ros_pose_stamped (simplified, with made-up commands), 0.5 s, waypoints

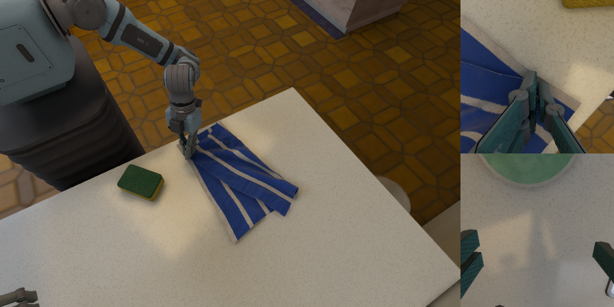R 553 -212 77, 0 0 -100, 0 -100 0, 120. L 355 283 6, 24 -19 -95, -80 -60 -8, 1. Camera 758 193 678, -43 25 -87, 52 85 -1
right_pose: {position: {x: 0.5528, y: -0.2118, z: 0.0772}, orientation: {x: 1.000, y: 0.000, z: -0.001, w: 0.000}}
right_gripper: {position: 0.1200}
left_pose: {position: {x: 0.3546, y: 0.2825, z: 0.0064}, orientation: {x: 0.881, y: -0.448, z: 0.150, w: 0.029}}
left_gripper: {position: 0.0009}

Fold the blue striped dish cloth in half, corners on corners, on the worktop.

right_pose: {position: {x: 0.5532, y: -0.2125, z: 0.0767}, orientation: {x: 1.000, y: 0.000, z: -0.001, w: 0.000}}
left_pose: {position: {x: 0.3541, y: 0.2821, z: 0.0094}, orientation: {x: 0.881, y: -0.448, z: 0.149, w: 0.026}}
left_gripper: {position: 0.0377}
